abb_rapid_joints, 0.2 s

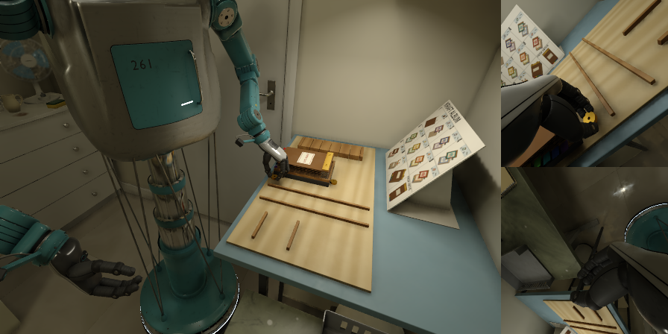R joints 49 66 -112 102 -90 -16 -31, 369 -242 116, 70 72 -2, -4 1 -100, 24, tips 15 27 124, 21 67 125, 5 66 125. L joints -30 44 -27 119 -22 -59 84, 229 310 35, 0 0 -100, -91 -41 0, 17, tips 16 -30 124, 23 -61 125, 7 -62 125. Torso joints 479. Base. Camera 741 -268 540, -64 57 -52, 67 74 -1
T_ROB_R: MoveAbsJ [49.2,66.0,-111.7,102.0,-90.5,-15.8,-31.2], vmax, fine, tool0;
T_ROB_R: g_MoveTo 24.2;
T_ROB_R: Set_thumb [14.7,27.3,124.5];
T_ROB_R: Set_index [21.5,66.6,125.1];
T_ROB_R: Set_middle [4.6,66.2,125.3];
T_ROB_L: MoveAbsJ [-29.9,44.1,-27.3,118.7,-22.0,-59.2,83.8], vmax, fine, tool0;
T_ROB_L: g_MoveTo 17.0;
T_ROB_L: Set_thumb [15.6,-29.7,124.2];
T_ROB_L: Set_index [23.5,-61.4,125.2];
T_ROB_L: Set_middle [6.8,-62.0,125.0];
Set_torso [479.1];
Set_base [0.0,0.0,0.0];

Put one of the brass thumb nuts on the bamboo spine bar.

T_ROB_R: g_MoveTo 24.6;
T_ROB_R: Set_thumb [14.7,27.4,124.5];
T_ROB_R: Set_index [21.3,67.0,125.2];
T_ROB_R: Set_middle [4.6,65.6,125.3];
T_ROB_L: MoveAbsJ [-30.6,45.2,-26.5,121.5,-21.0,-61.0,83.1], vmax, fine, tool0;
T_ROB_L: g_MoveTo 2.2;
T_ROB_L: Set_thumb [16.5,-40.4,121.3];
T_ROB_L: Set_index [22.6,-56.0,123.5];
T_ROB_L: Set_middle [6.1,-57.0,123.3];
